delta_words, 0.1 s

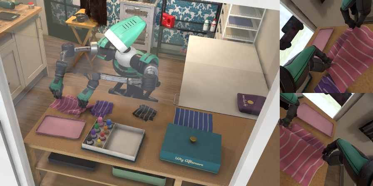R -464 1138 1464, 3 100 3, -29 4 -96, 0, tips 17 43 123, 24 54 125, 6 53 124, -10 43 56, -22 42 51. L -292 1140 1384, 1 100 1, 71 -1 70, 0, tips 15 -38 125, 25 -49 125, 7 -51 126, -10 -43 56, -22 -42 51. Base. Camera 1993, 4 59 81, 100 -7 0

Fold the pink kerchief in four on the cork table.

R up 2 tipaway 0t501515494i497491496m499494497r500500500l501500500 L right 1 up 3 near 1t502482494i497508497m499508496r500500500l501500500 B500500500
